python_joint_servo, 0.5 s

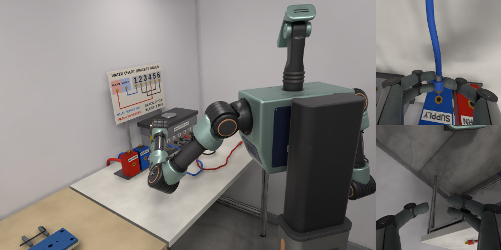R joints -16 7 137 4 -99 -86, 384 -258 22, 37 -3 -93, 1 100 -3, 30, tips 0 -24 129, 12 23 130, -12 23 131. L joints 13 40 103 32 -94 -44, 534 447 70, 33 13 -93, -62 78 -11, 11, tips 0 16 130, 12 -12 130, -12 -14 131. Torso joints 732. Base. Camera -677 495 689, 93 -18 -34, -21 -98 -6
right.servo_j([-0.286, 0.117, 2.390, 0.062, -1.722, -1.495])
right.gripper.move(0.030)
right.move_thumb(0.000, -0.024, 0.129)
right.move_index(0.012, 0.023, 0.130)
right.move_middle(-0.012, 0.023, 0.131)
left.servo_j([0.227, 0.693, 1.799, 0.557, -1.648, -0.767])
left.gripper.move(0.011)
left.move_thumb(0.000, 0.016, 0.130)
left.move_index(0.012, -0.012, 0.130)
left.move_middle(-0.012, -0.014, 0.131)
torso.move(0.732)
base.move(0.000, 0.000, 0.000)

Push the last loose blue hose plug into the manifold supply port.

right.servo_j([-0.287, 0.118, 2.390, 0.063, -1.722, -1.495])
left.servo_j([0.279, 0.664, 1.704, 0.530, -1.617, -0.845])
left.gripper.move(0.000)
left.move_thumb(0.000, 0.001, 0.120)
left.move_index(0.012, 0.000, 0.124)
left.move_middle(-0.012, -0.002, 0.124)
